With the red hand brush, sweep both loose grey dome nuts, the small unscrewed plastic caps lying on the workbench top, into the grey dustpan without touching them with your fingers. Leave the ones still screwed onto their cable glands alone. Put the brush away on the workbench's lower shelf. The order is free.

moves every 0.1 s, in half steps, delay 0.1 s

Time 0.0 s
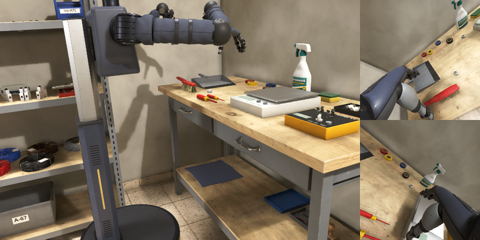C516 R564515609500600500593500537096t515488623i521606624m504606625r487607622l472604602e538492523 L505503703500600500407500463096t515512623i521394624m504394625r487393622l472396602e416497710

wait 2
L504500500501500498500
L510500503502502496500
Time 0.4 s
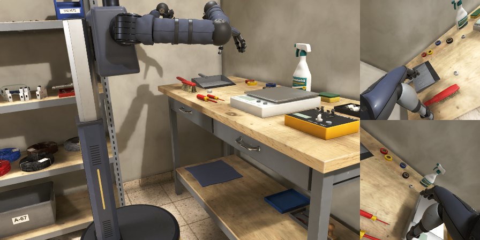C516 R564515609500600500593500537096t515488623i521606624m504606625r487607622l472604602e538492523 L505503703500600500407500463096t515512623i521394624m504394625r487393622l472396602e416497710

L516500504501502494500e500498500
L523500508502502492500e502494501
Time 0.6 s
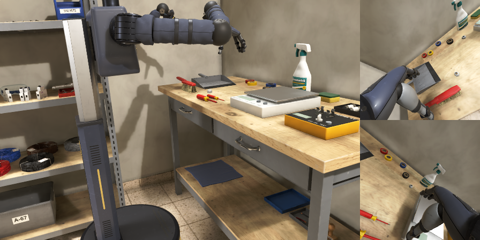C516 R564515609500600500593500537096t515488623i521606624m504606625r487607622l472604602e538492523 L507503703502600501407502464096t515512623i521394624m504394625r487393622l472396602e417498710

L528500511504502489500e497496501
L534500512505504487500e497496501
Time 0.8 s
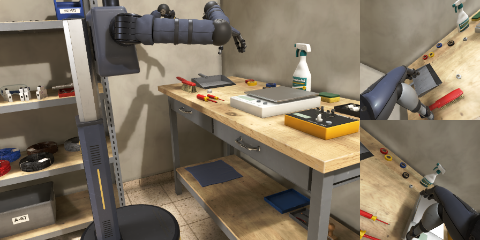C516 R564515609500600500593500537096t515488623i521606624m504606625r487607622l472604602e538492523 L510503704505600502407506465096t515512623i521394624m504394625r487393622l472396602e417497710

L539500512506506485500e502492501
L544500515508506481500e502494501
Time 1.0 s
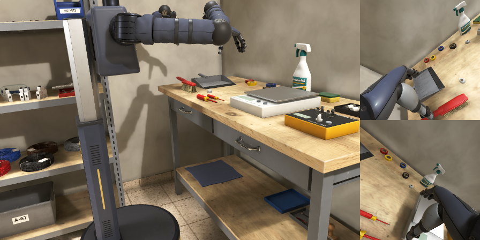C516 R564515609500600500593500537096t515488623i521606624m504606625r487607622l472604602e538492523 L514503706511599504406511467096t515512623i521394624m504394625r487393622l472396602e417497710

L547498519512506479500e497496501
L549498522512506477500e497496501
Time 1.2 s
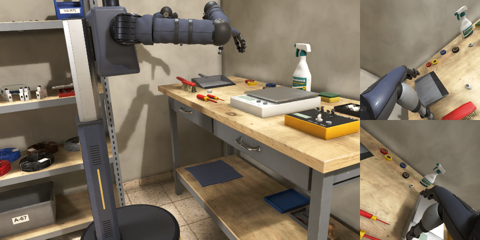C516 R564515609500600500593500537096t515488623i521606624m504606625r487607622l472604602e538492523 L519503708518598507407519469096t515512623i521394624m504394625r487393622l472396602e417496710

L551496523512508477500e502494501
L551496523515510476500e499490502
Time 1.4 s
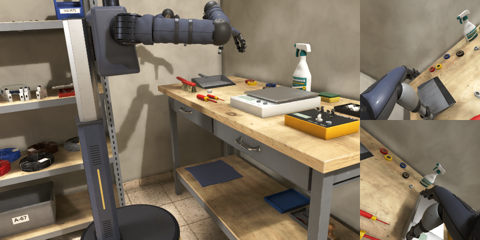C516 R564515609500600500593500537096t515488623i521606624m504606625r487607622l472604602e538492523 L524502710524596510408526472096t515512623i521394624m504394625r487393622l472396602e417496710

L550496525519512474500e495492502
L547496526520512472500e497494501
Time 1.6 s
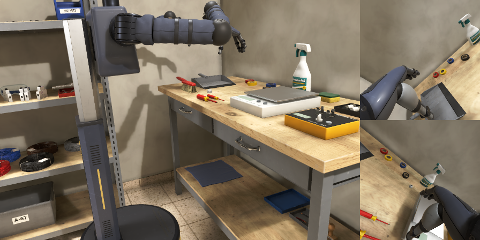C516 R564515609500600500593500537096t515488623i521606624m504606625r487607622l472604602e538492523 L531502713535592516410538479096t515512623i521394624m504394625r487393622l472396602e418494710

L546494525522512473500e497494501
L542494523524514472500e497494501
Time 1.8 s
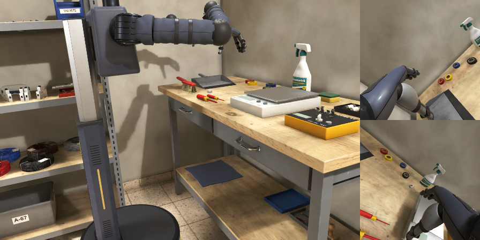C516 R564515609500600500593500537096t515488623i521606624m504606625r487607622l472604602e538492523 L537501717545587521414549487096t515512623i521394624m504394625r487393622l472396602e417494710

L539494521527518471500e499488502
L533496518529520472500e497492501
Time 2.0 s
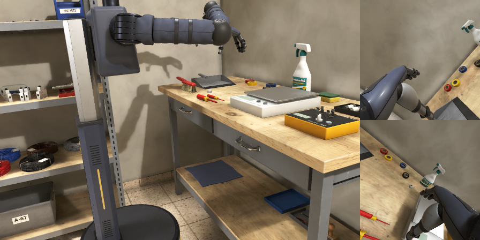C516 R564515609500600500593500537096t515488623i521606624m504606625r487607622l472604602e538492523 L542500719555579526419558497096t515512623i521394624m504394625r487393622l472396602e417493710

L526496514531520473500e497492501
L521500507532522474500e502492501
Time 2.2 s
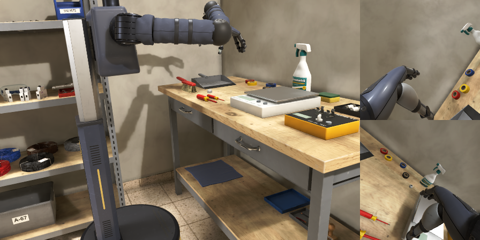C516 R564515609500600500593500537096t515488623i521606624m504606625r487607622l472604602e538492523 L546499722565570530425565510096t515512623i521394624m504394625r487393622l472396602e417492710

L517502502534526475500e500494500
L512504495536528476500e504490500
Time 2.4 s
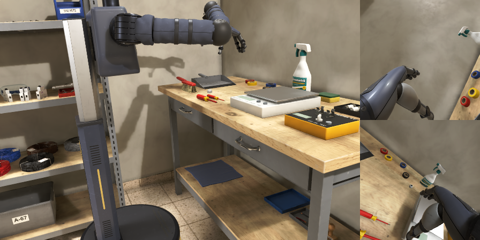C516 R564515609500600500593500537096t515488623i521606624m504606625r487607622l472604602e538492523 L548499722574559532433570526096t515512623i521394624m504394625r487393622l472396602e417491710

L507506488540530476500e511488501
L505512475546534479500e512494500
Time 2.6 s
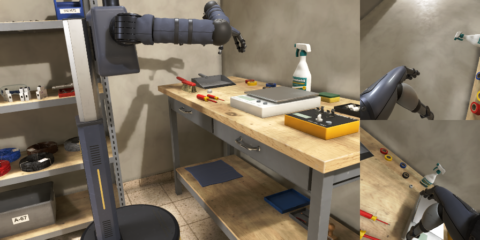C516 R564515609500600500593500537096t515488623i521606624m504606625r487607622l472604602e538492523 L550499722582548532443570543096t515512623i521394624m504394625r487393622l472396602e418490710

L503518465548538483500e521492500
L502528455553544486500e530490498
